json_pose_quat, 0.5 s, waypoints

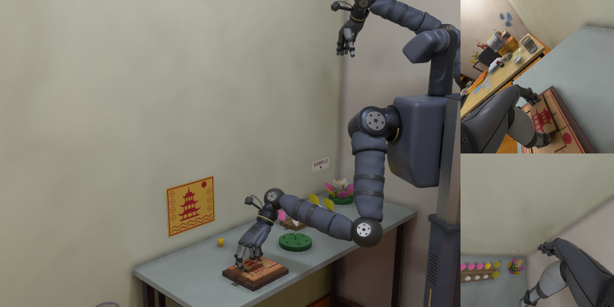R 451 141 1380, 0 0 -100, 100 0 0, 96, tips 15 -12 123, 21 106 124, 4 106 125, -13 107 122, -28 104 102. L 86 608 746, 0 0 -100, 54 -84 0, 66, tips 14 -4 124, 24 -84 126, 6 -85 125, -10 -42 56, -22 -42 51. Base. Camera -1357 952 1509, 95 -19 -26, -20 -98 -2
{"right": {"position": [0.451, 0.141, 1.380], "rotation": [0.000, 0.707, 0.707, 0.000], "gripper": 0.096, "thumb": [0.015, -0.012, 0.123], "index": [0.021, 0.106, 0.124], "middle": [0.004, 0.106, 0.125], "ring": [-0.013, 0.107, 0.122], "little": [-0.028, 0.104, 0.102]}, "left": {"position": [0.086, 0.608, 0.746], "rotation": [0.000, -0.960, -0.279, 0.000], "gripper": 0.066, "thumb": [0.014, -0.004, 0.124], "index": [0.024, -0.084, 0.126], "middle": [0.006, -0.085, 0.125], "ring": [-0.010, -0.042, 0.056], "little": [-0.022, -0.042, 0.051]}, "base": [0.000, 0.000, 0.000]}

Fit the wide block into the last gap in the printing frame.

{"right": {"position": [0.451, 0.141, 1.381]}, "left": {"position": [0.087, 0.608, 0.748], "gripper": 0.080, "thumb": [0.014, 0.004, 0.124], "index": [0.024, -0.095, 0.126], "middle": [0.007, -0.096, 0.125], "ring": [-0.010, -0.041, 0.058], "little": [-0.022, -0.041, 0.052]}}
